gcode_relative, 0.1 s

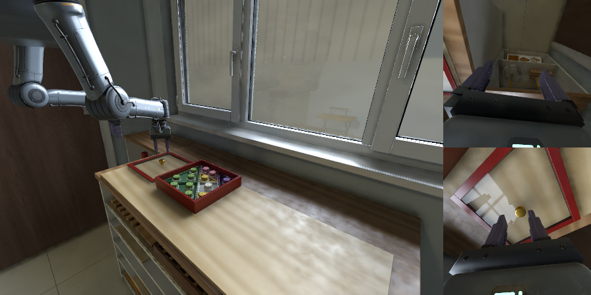R 382 1 837, 0 -1 -100, -94 34 0, 44. L 270 360 870, 0 0 -100, 0 100 0, 94. Base. Camera -25 -904 1206, 63 70 -35, 74 -67 1

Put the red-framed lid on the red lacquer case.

T1 G91 G1 X-0.4 Y2.4 Z-6.8
